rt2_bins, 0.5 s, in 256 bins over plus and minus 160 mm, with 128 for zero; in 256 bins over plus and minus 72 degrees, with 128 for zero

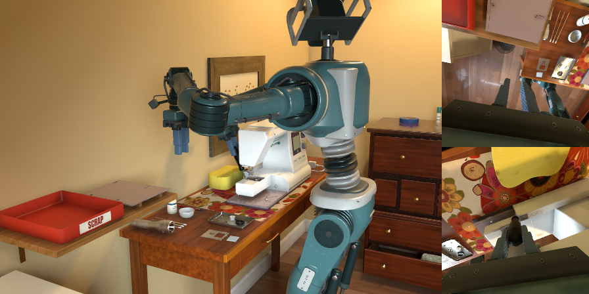R 513 -295 949, -29 -15 -95, -5 -98 17, 25. L 357 328 1098, 0 0 -100, -1 -100 0, 23. Base. Camera -393 1389 1382, 49 -85 -21, -87 -50 -2

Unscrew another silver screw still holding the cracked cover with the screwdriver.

0 127 127 128 109 101 30 254 128 128 128 128 128 128 201 128 128 128
